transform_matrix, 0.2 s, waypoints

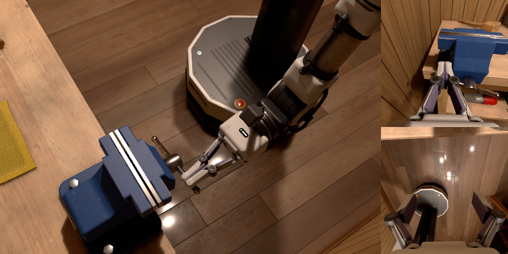R 680 -247 1000, 0 0 -100, 0 -100 0, 96. L 705 522 967, 98 8 -20, 8 -100 0, 0. Camera 860 687 1553, -31 -37 -88, -84 54 7
right matrix: 1.000 0.000 -0.002 0.680 0.000 -1.000 -0.001 -0.247 -0.002 0.001 -1.000 1.000; gripper: 0.096
left matrix: 0.202 0.080 0.976 0.705 0.015 -0.997 0.079 0.522 0.979 -0.001 -0.203 0.967; gripper: 0.000

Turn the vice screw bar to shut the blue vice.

right matrix: 1.000 -0.001 -0.001 0.679 -0.001 -1.000 -0.001 -0.247 -0.001 0.001 -1.000 1.000
left matrix: 0.202 0.093 0.975 0.705 0.010 -0.996 0.093 0.533 0.979 -0.009 -0.202 0.943
